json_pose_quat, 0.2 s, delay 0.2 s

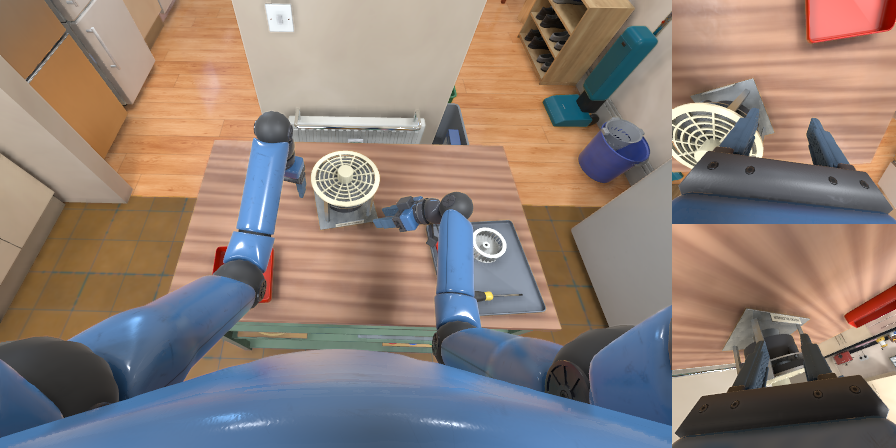R 543 -148 107, 30 66 -69, -80 57 20, 45. L 588 119 198, 7 0 -100, 29 96 2, 68. Base. Head -1 61. Camera 96 -2 873, 49 -1 -87, -2 -100 0
{"right": {"position": [0.543, -0.148, 0.107], "rotation": [0.297, -0.388, 0.834, 0.257], "gripper": 0.045}, "left": {"position": [0.588, 0.119, 0.198], "rotation": [0.033, 0.145, 0.989, 0.006], "gripper": 0.068}, "base": [0.000, 0.000, 0.000], "head": [-0.019, 1.061]}

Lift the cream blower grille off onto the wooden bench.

{"right": {"position": [0.583, -0.157, 0.070], "rotation": [0.400, -0.399, 0.797, 0.211]}, "left": {"position": [0.636, 0.029, 0.208], "rotation": [0.043, 0.177, 0.983, -0.004]}}
